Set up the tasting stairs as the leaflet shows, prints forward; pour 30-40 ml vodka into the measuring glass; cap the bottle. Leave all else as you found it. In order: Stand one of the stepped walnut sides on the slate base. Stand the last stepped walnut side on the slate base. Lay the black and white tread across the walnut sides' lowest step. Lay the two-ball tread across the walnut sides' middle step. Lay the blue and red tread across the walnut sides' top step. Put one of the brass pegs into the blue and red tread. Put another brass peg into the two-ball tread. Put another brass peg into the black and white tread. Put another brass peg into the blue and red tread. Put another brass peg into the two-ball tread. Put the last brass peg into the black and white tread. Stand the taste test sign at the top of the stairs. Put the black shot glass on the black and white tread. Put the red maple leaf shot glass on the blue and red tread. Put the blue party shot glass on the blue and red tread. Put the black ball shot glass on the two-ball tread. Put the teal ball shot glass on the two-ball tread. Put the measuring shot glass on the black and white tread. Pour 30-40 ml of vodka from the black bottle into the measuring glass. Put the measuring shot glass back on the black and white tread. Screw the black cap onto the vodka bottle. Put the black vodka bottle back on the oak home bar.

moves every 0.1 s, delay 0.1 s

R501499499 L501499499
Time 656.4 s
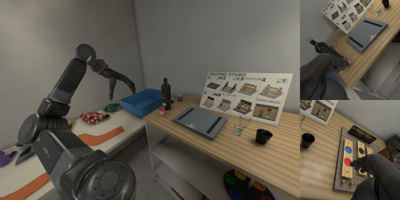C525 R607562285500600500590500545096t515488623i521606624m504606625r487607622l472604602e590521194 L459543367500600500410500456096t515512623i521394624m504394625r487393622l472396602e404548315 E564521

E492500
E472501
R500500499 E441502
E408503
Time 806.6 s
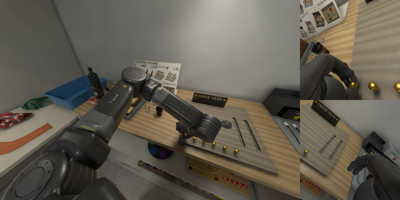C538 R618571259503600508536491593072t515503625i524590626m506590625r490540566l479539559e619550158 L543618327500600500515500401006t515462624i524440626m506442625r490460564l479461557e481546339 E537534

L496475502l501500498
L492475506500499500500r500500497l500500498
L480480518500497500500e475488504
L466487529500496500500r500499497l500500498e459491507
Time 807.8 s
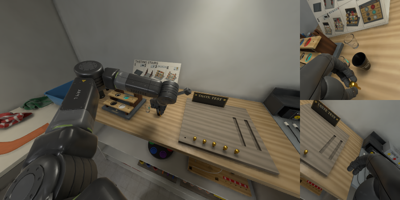C538 R618570259503600508536491593072t515503625i524590626m506590625r490540566l479539559e619550158 L509601356501600499531499405006t515462624i523441626m506443625r490458557l478459551e439540339 E537534

L461481534500491500500
L460479534500491500500e470500489
L461479534500491500500e476500490
L461479535501491500500e478500490
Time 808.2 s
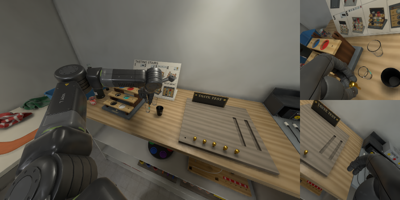C538 R618571259503600508536491593072t515503625i524590626m506590625r490540566l479539559e619550158 L493594370500600499543499410006t515462624i523441626m506443625r490458556l478458551e425541335 E537534

L461480534501491500500e484501492
L461479533500491501500
L461480534500491501500
L461482535501492500500
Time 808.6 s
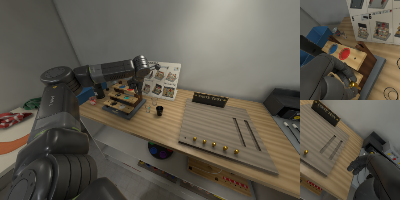C538 R618571259503600508536491593072t515503625i524590626m506590625r490540566l479539559e619550158 L478586383500600500553499415006t515462624i523441626m506443625r490457556l478458551e417542331 E537534

L459485536501492500500
L459489536501492500500e496498497
L459494536501493501500
L459496536501494501500
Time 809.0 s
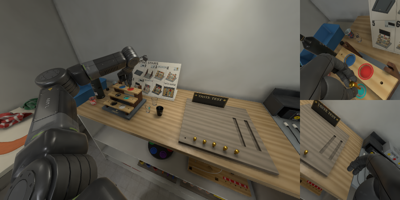C538 R618571259503600508536491593072t515503625i524590626m506590625r490540566l479539559e619550158 L459579400500600499564499423006t515462624i523441626m506443625r490457556l478458551e415542330 E537534

L459499536500494500500
L460499537501494500500
L459500537501494501500
L462500534501494501500e518496508
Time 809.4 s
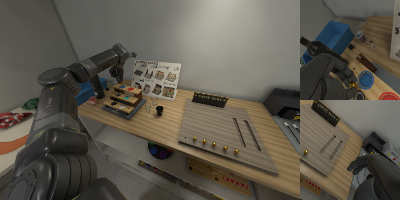C538 R618571259503600508536491593072t515503625i524590626m506590625r490540566l479539559e620550158 L444579413501600499570499428006t515462624i523441626m506443625r490457556l478458551e417542331 E537534

L474506524
L489510512
L497509503501499500500
L500503500501499500500
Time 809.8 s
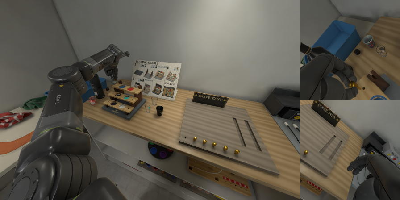C538 R618571259503600508536491593072t515503625i524590626m506590625r490540566l479539559e620550158 L430580425500600499574499433006t515462624i523441626m506443625r490457556l478458551e422542334 E537534

hold
hold
Lt500487496i499510497m500506498r500499500
hold
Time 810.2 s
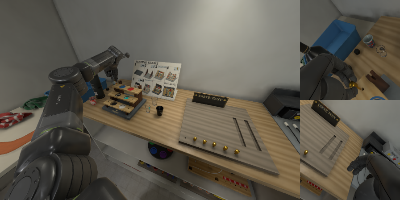C538 R618571259503600508536491593072t515503625i524590626m506590625r490540566l479539559e620550158 L430582425500600500575500433006t515462624i523441626m506443625r490457556l478458551e422543334 E537534

L501499499
L502498499
hold
hold
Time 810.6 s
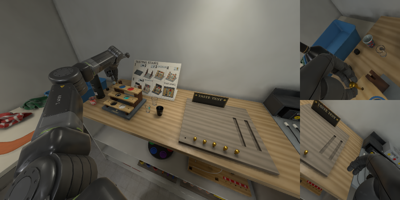C538 R618571259503600508536491593072t515503625i524590626m506590625r490540566l479539559e620550158 L430582425500600500575500433006t514463625i524442626m506443625r490457556l478458551e422543334 E537534

hold
L501501500
L501502501t502486495
L500503501
L500502500
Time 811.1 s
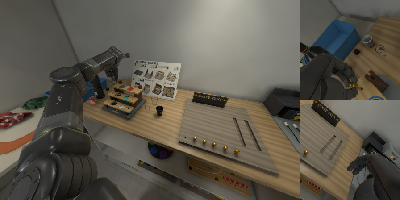C538 R618571259503600508536491593072t515503625i524590626m506590625r490540566l479539559e620550158 L430583425500600500575500433006t514463625i524442626m506443625r490457556l478458551e423543334 E537534

L500502499
L501502499
L501502499
L500501499
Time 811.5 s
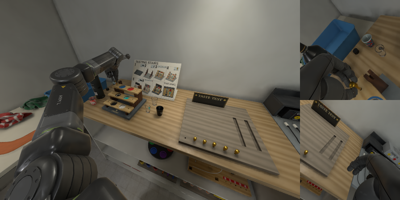C538 R618571259503600508536491593072t515503625i524590626m506590625r490540566l479539559e620550158 L430585426500600500575500433005t514463624i524442626m506443625r490457556l478458551e422543334 E537534

L500501500
L500502500
hold
L500502499
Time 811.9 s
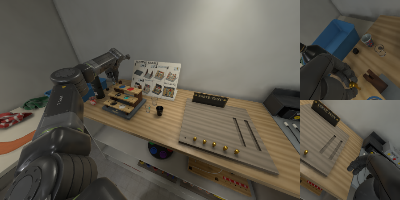C538 R618571259503600508536491593072t515503625i524590626m506590625r490540566l479539559e619550158 L430585426500600500575500433005t514463624i524442626m506443625r490457556l478458551e422544334 E537534

hold
Lt503486495i497509496
L500501500
L500499500
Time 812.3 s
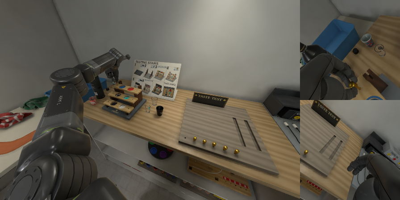C538 R618571259503600508536491593072t515503625i524590626m506590625r490540566l479539559e619550158 L430585426500600500575500433005t515463624i524442625m506443625r490457556l478458551e422544334 E537534

L500495500
L500492500
L501491499
hold
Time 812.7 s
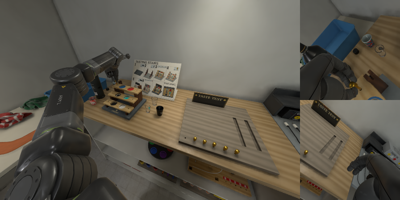C538 R618571259503600508536491593072t515503625i524590626m506590625r490540566l479539559e620550158 L430584426500600500575500433006t515463624i523442625m506443625r490457556l478458551e423543334 E537534

hold
L500498499
hold
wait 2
L500501499
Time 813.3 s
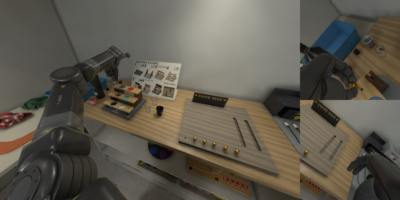C538 R618571259503600508536491593072t515503625i524590626m506590625r490540566l479539559e620550158 L430582426500600500575500433006t515463624i523442625m506443625r490457556l478458551e423543334 E537534

L499503499
L499504500
L500503500
L500502499
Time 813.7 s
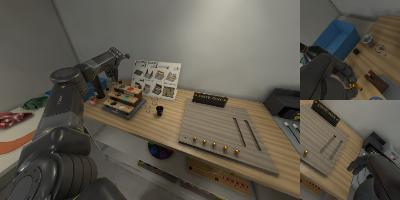C538 R618571259503600508536491593072t515503625i524590626m506590625r490540566l479539559e620550158 L430584426500600500575500433006t515463624i523442625m506443625r490457556l478458551e422543334 E537534

L500501499
L500502499
L501502499
L500502499
